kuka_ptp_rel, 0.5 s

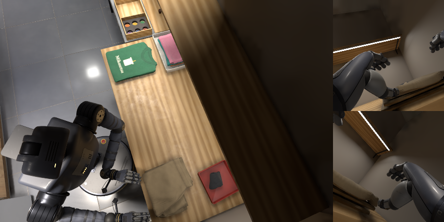R joints -17 15 -7 97 -10 38 20, 484 -173 853, 91 34 -25, 21 15 97, 68, tips 15 5 124, 21 88 125, 4 88 125, -13 89 122, -26 87 110. L joints 12 10 -88 88 -101 -98 108, 375 -23 853, 97 5 -22, -21 -15 -97, 67, tips 15 -6 125, 21 -88 125, 4 -88 125, -13 -89 121, -27 -89 109. Torso joints 697. Base. Camera 447 38 2136, -3 32 -95, 95 30 7

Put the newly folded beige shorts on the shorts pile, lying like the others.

R: PTP_REL {A1 -1.45, A2 1.31, A3 0.13, A4 4.38, A5 -0.04, A6 -3.86, A7 0.70}
R: GRIP(84.2)
R: SET_thumb({thumb_x -0.1, thumb_y -8.1, thumb_z 0.1})
R: SET_index({index_x 0.1, index_y 8.6, index_z 0.1})
R: SET_middle({middle_x -0.1, middle_y 8.4, middle_z 0.0})
R: SET_ring({ring_x -0.1, ring_y 8.5, ring_z 0.1})
R: SET_little({little_x 0.1, little_y 7.0, little_z -2.5})
L: PTP_REL {A1 -0.36, A2 0.50, A3 0.21, A4 3.93, A5 0.34, A6 0.52, A7 -2.11}
L: GRIP(84.7)
L: SET_thumb({thumb_x -0.1, thumb_y 9.3, thumb_z 0.1})
L: SET_index({index_x 0.1, index_y -8.8, index_z 0.1})
L: SET_middle({middle_x -0.1, middle_y -8.4, middle_z 0.0})
L: SET_ring({ring_x -0.1, ring_y -8.7, ring_z 0.1})
L: SET_little({little_x 0.1, little_y -7.4, little_z -3.1})
